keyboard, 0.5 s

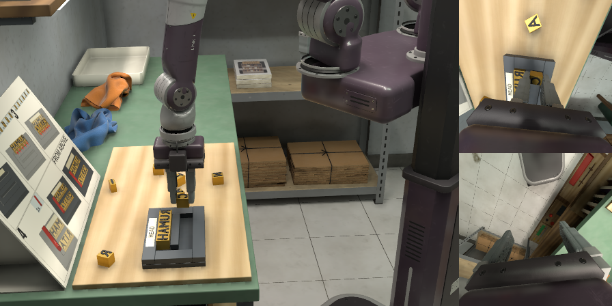R 232 475 1578, 0 100 0, -73 0 -69, 94. L -107 597 1028, 0 100 1, 100 0 -1, 24. Base. Camera 675, -1 44 90, 100 2 0

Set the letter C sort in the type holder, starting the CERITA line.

L> d3 f1 s6 q2 x14
